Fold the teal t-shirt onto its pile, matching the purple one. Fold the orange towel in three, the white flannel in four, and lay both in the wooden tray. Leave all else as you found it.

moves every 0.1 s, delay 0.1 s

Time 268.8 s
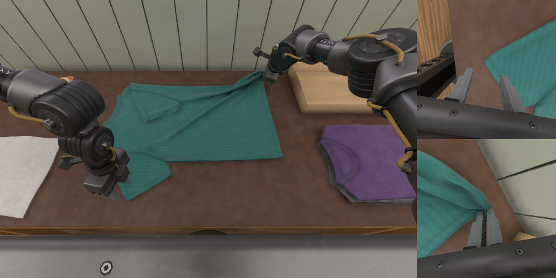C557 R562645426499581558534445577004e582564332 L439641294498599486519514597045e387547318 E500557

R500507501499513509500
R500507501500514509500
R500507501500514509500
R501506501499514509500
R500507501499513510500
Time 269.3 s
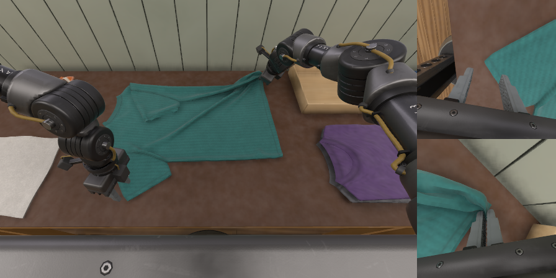C557 R562649426500582557559454566004e579568331 L439641294498599486519514597045e387547318 E500557

R500507502500513510500
R500507501500513509500
R500506501499514509500
R500505501499512508500
R500505501499511507500
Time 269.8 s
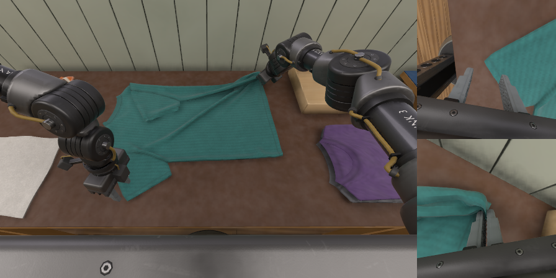C557 R562652427499583556580467551004e575573331 L439641294498599486519514597045e387547318 E500557

R500505501500508506500
R500503501500506504510
R501500500500503502500
R500498500500501501522
R500497500
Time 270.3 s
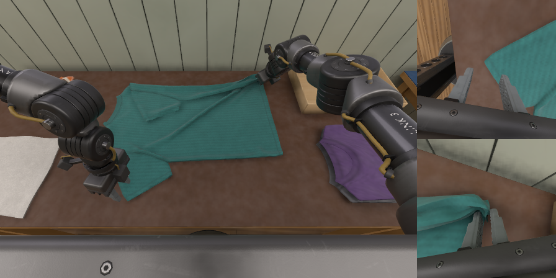C557 R562653427499583556586472543028e573574331 L439641294498599486519514597045e387547318 E500557

R500497500500500500515
R500497500
R500497500
R500495498500502501500
R500491496499505503500
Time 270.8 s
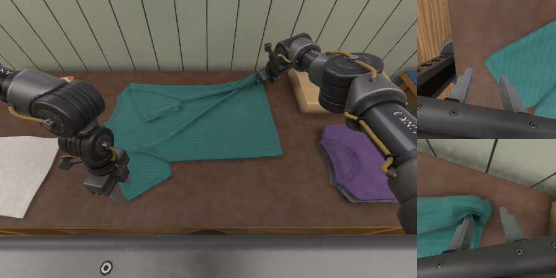C557 R562652427499583556586473542043e575573331 L439641294498599486519514597045e387547318 E500557

R500486493499508506500
R499482491499510507500
R500481490498511507500
R499480491498511507500
R499482492499510507500
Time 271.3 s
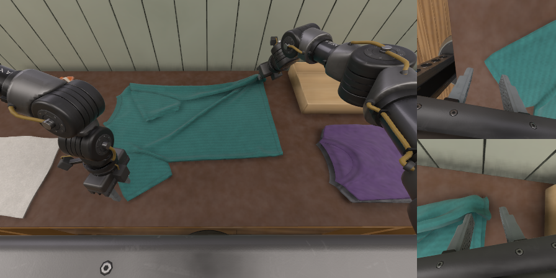C557 R561643423499584554595483527043e585567331 L439641294498599486519514597045e387547318 E500557

R498485493499509506500
R500489495499507504500
R499492496499505503500
hold
R500499499
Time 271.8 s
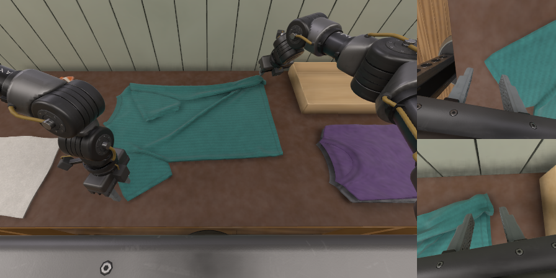C557 R561638421499585553598491517043e589565330 L439641294498599486519514597045e387547318 E500557

hold
hold
R502505501500502502500
R503510502500504503495
R503516503501506504500
R503519503501508505492
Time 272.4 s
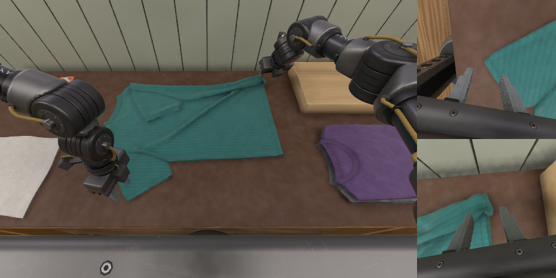C557 R562641421499585553599494512039e588568330 L439641294498599486519514597045e387547318 E500557

R503521503501508505500
R502520504501507504500
R501520504
R500517503501502501500
R500513502
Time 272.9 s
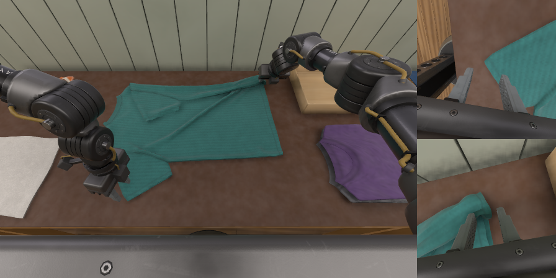C557 R563652423499584554600500502035e583575329 L439641294498599486519514597045e387547318 E500557

R500509501500500500500
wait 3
R500500500
hold
R499500500500500500491
hold
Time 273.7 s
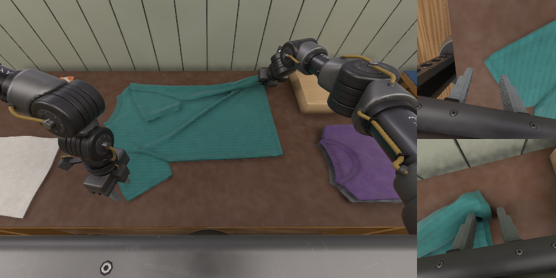C557 R563654424499584554600500502035e581576329 L439641294498599486519514597045e387547318 E500557

hold
hold
hold
hold
R500500500500500500491
R499500500
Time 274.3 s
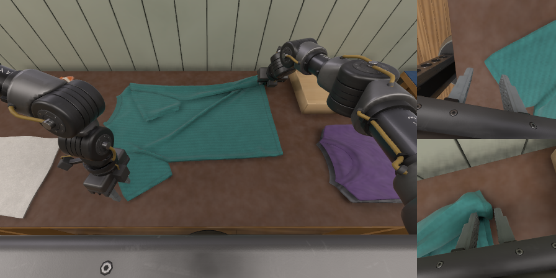C557 R563654424499584554600500502020e581576330 L439641294498599486519514597045e387547318 E500557

hold
hold
R500500500500500500492
hold
hold
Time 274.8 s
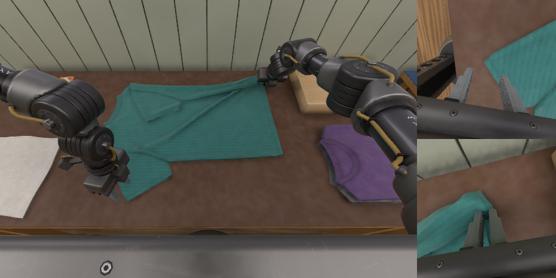C557 R562654424499584554600500502009e580576330 L439641294498599486519514597045e387547318 E500557

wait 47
R500500500500500500495
R499500500500500500495
R499500500500500500495
hold
hold
hold
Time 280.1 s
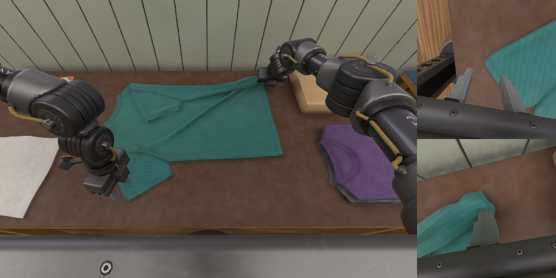C557 R562654424499584554600500502000e580576330 L439641294498599486519514597045e387547318 E500557

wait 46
R500495496499499500500
R500490491497498499500
R500487486495496498500
R500488483494495497500
R499492481493495497500
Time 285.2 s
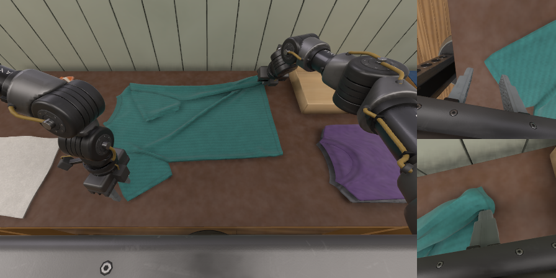C557 R562650420499586550600498506000e586572330 L439641294498599486519514597045e387547318 E500557

R499497479492495497500
R500501479492495498500
R500506479492496498500
R500509481493496498500
R500511483493497498500
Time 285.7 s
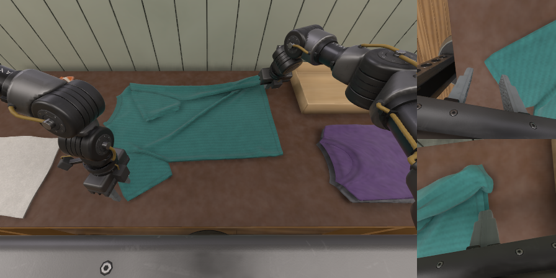C557 R562650409499592539599495514000e588570329 L439641294498599486519514597045e387547318 E500557

R501510486495498499500
R500508490496498500500
hold
hold
R500500500
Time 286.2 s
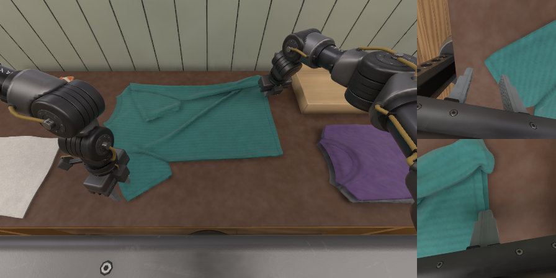C557 R562654404499595532598495518000e588571329 L439641294498599486519514597045e387547318 E500557

hold
hold
R500494505502502500509
R500488511504503501524
R499483518507505502500
R499484522509507503534
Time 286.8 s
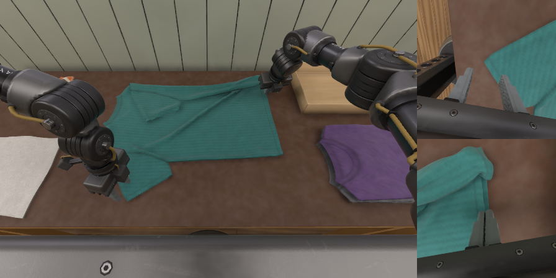C557 R562650408499593537599495514015e588570329 L439641294498599486519514597045e387547318 E500557

R500489526509507503500
R501495528509506503509
R500502529508505503500
R500507528508504502500
R500511521506503501500
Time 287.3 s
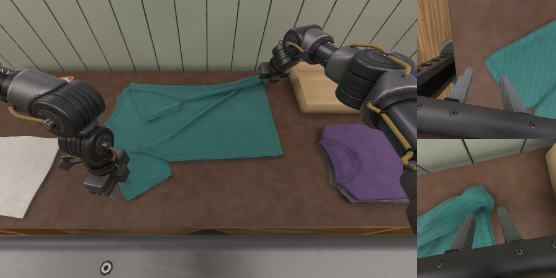C557 R562649422499586550600499503038e580572331 L439641294498599486519514597045e387547318 E500557

R501513512
R500514505
R500512502
R500507502
hold
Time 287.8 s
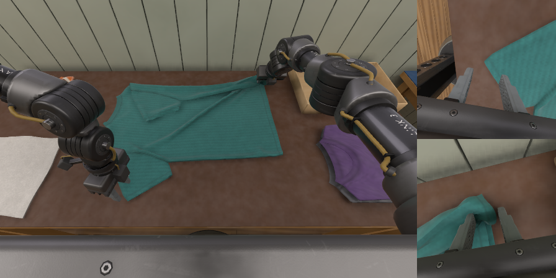C557 R562655426499585553600500502038e569576331 L439641294498599486519514597045e387547318 E500557

hold
hold
R500500499500500501491
R499500499500500501481
R498500500
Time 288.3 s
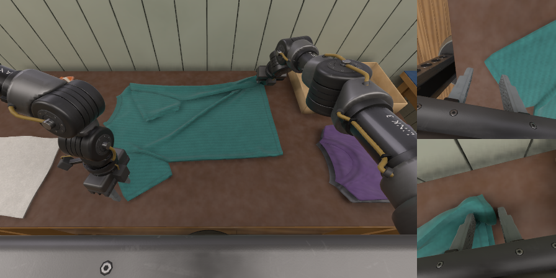C557 R562655426499585553600500502030e570576331 L439641294498599486519514597045e387547318 E500557

R497500500500500500490
R498500500500500499490
R499500500500500499490
R498500500500500500490
hold
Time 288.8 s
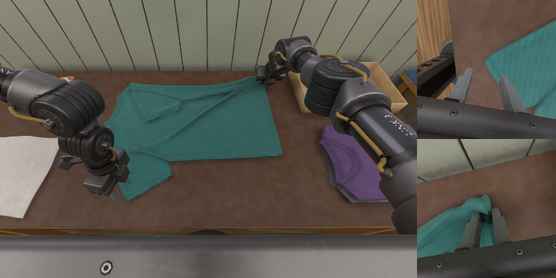C557 R561655426499585553600500502016e568576331 L439641294498599486519514597045e387547318 E500557

R499500500500500500492
R500500500500500500495
R500500500500500500495
hold
hold
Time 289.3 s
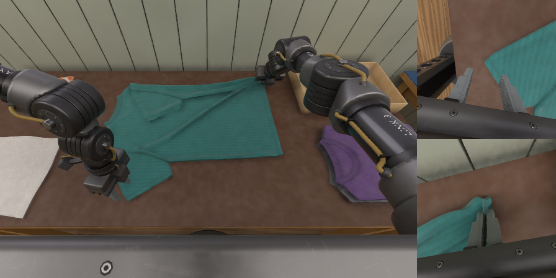C557 R561655426499585553600500502003e567576331 L439641294498599486519514597045e387547318 E500557

hold
hold
R500496496499500500490
R500492492498499499500
R501488487497498499500
R501487484496498499500
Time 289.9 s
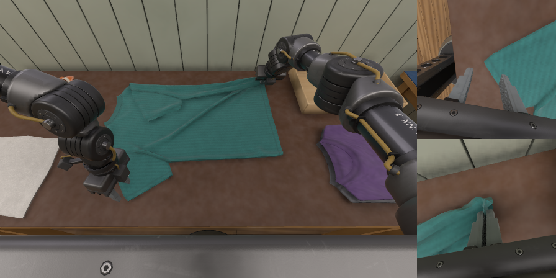C557 R560652423499586551600499503003e576574331 L439641294498599486519514597045e387547318 E500557

R501489482495497499500
R500493482495497499500
R500497482494497499500
R501501482494497499500
R500505481493496498500
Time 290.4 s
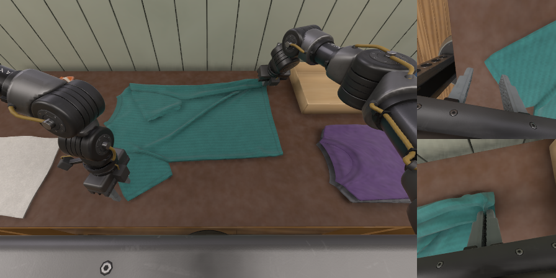C557 R561649414499590543600497509003e586571330 L439641294498599486519514597045e387547318 E500557

R501507480493496498500
R500508481494497498500
R501510484495498499500
R501509488496498499500
R501507491497498499500
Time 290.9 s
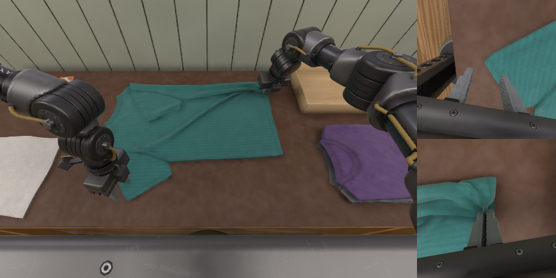C557 R561653406499594534599496514003e588571329 L439641294498599486519514597045e387547318 E500557

R500504495498499500500
hold
hold
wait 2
R500501499
R500502498500500500510
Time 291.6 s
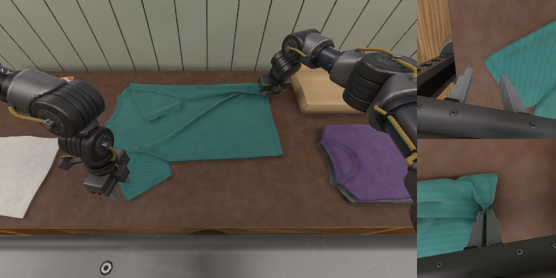C557 R561654404499595532599496515003e588572329 L439641294498599486519514597045e387547318 E500557

R501502498500500500509
hold
hold
R500500500500500500510
hold
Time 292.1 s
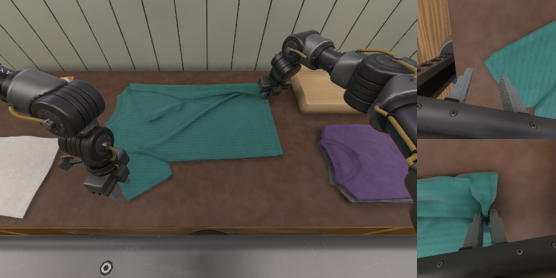C557 R562655404499595532599496515016e588572329 L439641294498599486519514597045e387547318 E500557

hold
hold
R500500500500500500511
hold
R500499500
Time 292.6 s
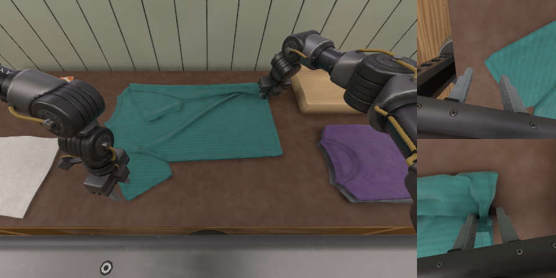C557 R562655404499595532599496515033e588572329 L439641294498599486519514597045e387547318 E500557

hold
hold
hold
R500488497499497499503
R500476493498494498505
R500467488497492497500
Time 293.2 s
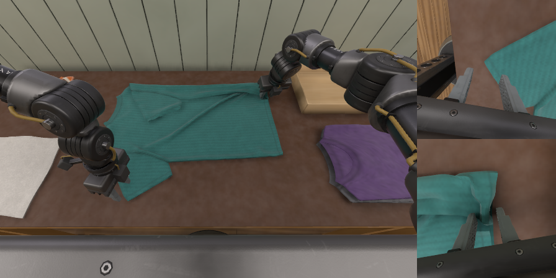C557 R562652403499595532598495517033e590569329 L439641294498599486519514597045e387547318 E500557

R500468483495490497500
R501476479495486496500
R500486476496483496500
R500492472496482496500
R500493470496483497500e519487494
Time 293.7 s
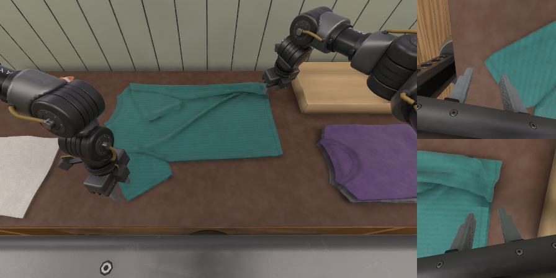C557 R562640393499597526591490540038e599562327 L439641294498599486519514597045e387547318 E500557

R500494468496483496503e517480494
R500495466496482496500e516480495
R500496464496482496500e517480494 Le503496501
R501498464495482497500e515485493
R501497465496482497500e514487493
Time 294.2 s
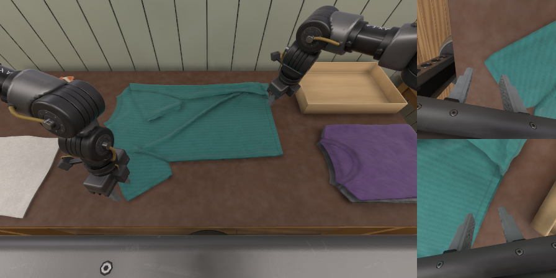C557 R562637376499598519574488566041e608552324 L439641294498599486519514597045e388546318 E500557

R501500465496482496500e509487495
R500500466496482497500e508485495
R499501468495483498500
R500503468495483498500
R501505469496482498500
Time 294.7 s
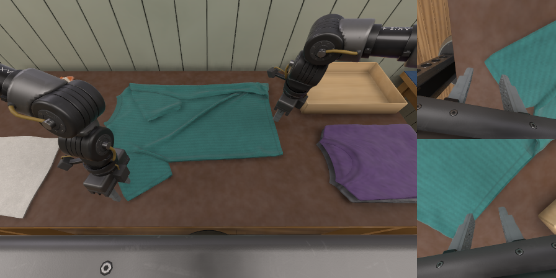C557 R563637359499599512549490587041e612547322 L439640294498599486519514597045e388546318 E500557

R501508468496481499500
R500510468495482499500
R500511469495483499500
R500512470496483499500
R501512472496484499500
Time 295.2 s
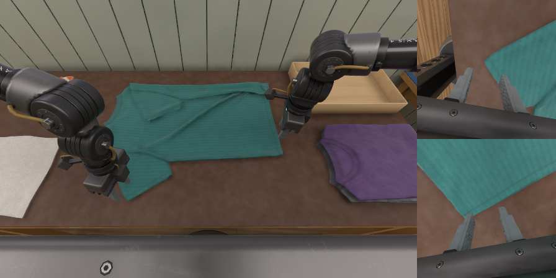C557 R563642343499600505519495598041e616550320 L439640294498599486519514597045e387546318 E500557

R501512475496486499500
R501510481497489499500
R500507488498492499500
R500503494
R500501497500499500500
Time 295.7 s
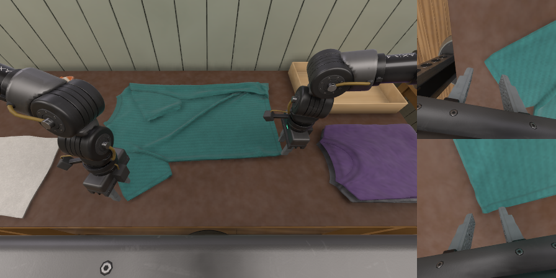C557 R563646333500600500498500600041e616552319 L439640294498599486519514597045e387546318 E500557

R500500499
hold
hold
R500503500 L500505500501500500500
R500507500 L500510500502500500500
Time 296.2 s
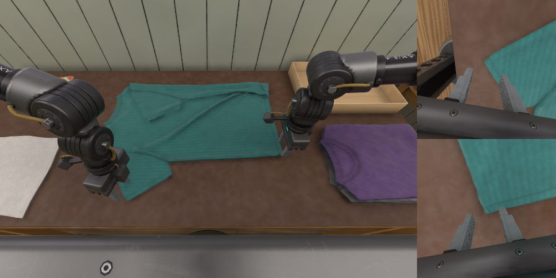C557 R563647333500600500498500600041e616553319 L439641294498599486519514597045e388546318 E500557

R501510500 L500516499504500500500
R501512500e498505501 L500519499505500499500
R501513500 L499521499505500499500
R500513500 L499521499505500499500
R500512500 L499520499505500499500
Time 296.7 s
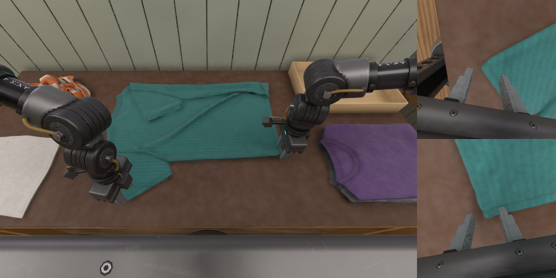C557 R564653333500600500498500600041e616556320 L439650293499600494519506598045e388556319 E500557

R500511500 L500517499505500499500
R501508500 L500513500504500500500
R500505500 L500509499
R500503500 L500504499501500500500
hold
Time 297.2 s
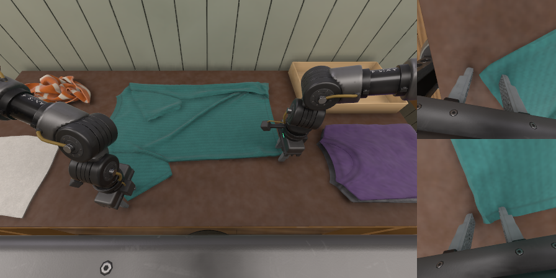C557 R564656333500600501498499600041e615558320 L439656293500600500519500598045e389563319 E500557

L500502500
hold
hold
R500502500499500500492 L500502500499500500490
hold
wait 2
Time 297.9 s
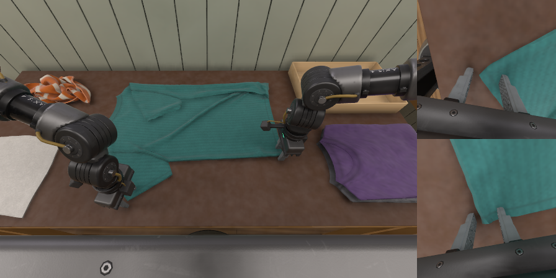C557 R564656333500600501498499600033e615558320 L439656294500600500519500598035e389563319 E500557

hold
hold
R500502499499500500492 L500502499499500500490
hold
hold
hold
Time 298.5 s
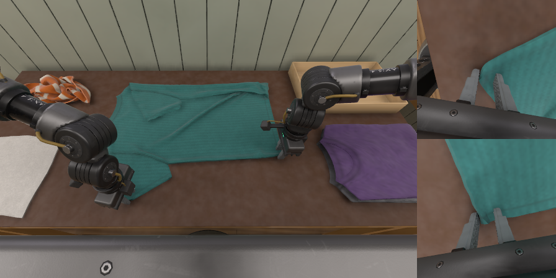C557 R564656333500600500498500600025e615558320 L439656294500600500519500598025e389563319 E500557

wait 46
R500502499500500500490 L500502499499500500491
hold
hold
hold
hold
hold
R500502499499500500493 L499502499499500500492
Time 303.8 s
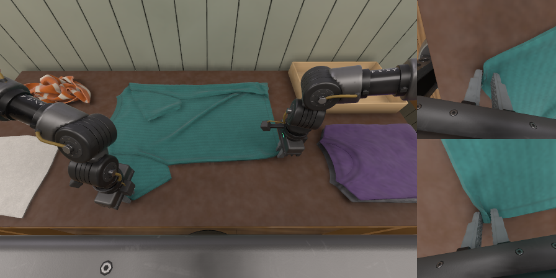C557 R564656333500600501498499600016e615558320 L439656294500600500519500598016e389563319 E500557

hold
hold
hold
R500502499499500500495 L500502499499500501495
hold
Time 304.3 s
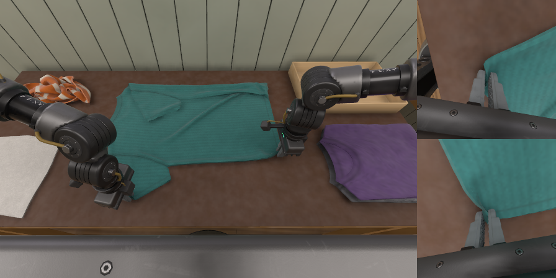C557 R564656333500600500498500600003e615558320 L439656294500600500519500598003e389563319 E500557

hold
hold
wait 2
R506498494 L499496500
R510494490 L499490501500499500500
R509490492 L501483504e502477504
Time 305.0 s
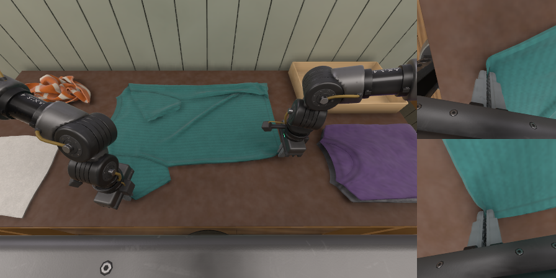C557 R566655331500600500498500600003e618558318 L438654293500600500519500598003e389561319 E500557

R505488497 L501479507500498500500e513452508
R501489502 L500478514499497500500
R500490506 L499477520499497500500
R498491509 L500477524499497499500
R498491510 L499478527500497500500
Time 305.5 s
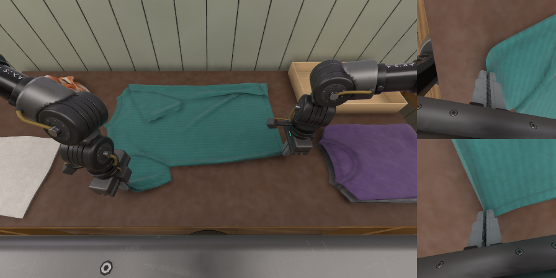C557 R566650332500600500498500600003e618554318 L438644301500600499515501599003e389542319 E500557

R498492511 L499480530500497500500
R499493511 L500481531500497500500
R499494511 L500482531500497500500
R498494511 L500482530501497500500
R498494511 L500483529501496500500
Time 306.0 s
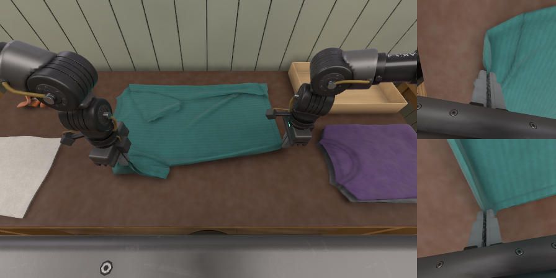C557 R566647338500600500498500600003e617552319 L438634317500600499509501600003e386533315 E500557

R499494511 L500483529502496500500
R499494511 L500484530502497500500
R499494511 L499484530502497500500
R499494512 L499484530501497500500e505488499
R499495512 L500486530501497500500e506488500
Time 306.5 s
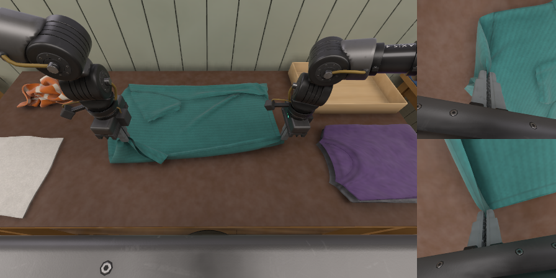C557 R565643344500600500498500600003e615550320 L438625332500600502503498600003e387527314 E500557

R499496512 L500488531502497500500
R499496512 L500490531502497500500
R499497512 L500493531502497500500
R499499511 L500497530503497500500
R499501512 L500502531503496500500
